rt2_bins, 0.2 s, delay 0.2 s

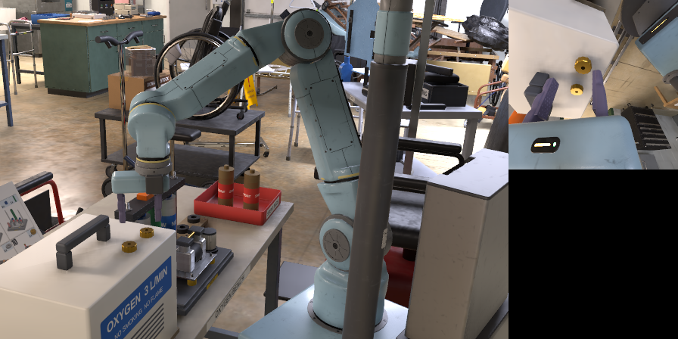R 357 266 292, -1 0 -100, -63 -77 0, 56. Base. Camera -419 925 735, 59 -74 -32, -77 -64 4

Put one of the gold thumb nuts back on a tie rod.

0 129 128 119 128 128 128 136 128 128 128
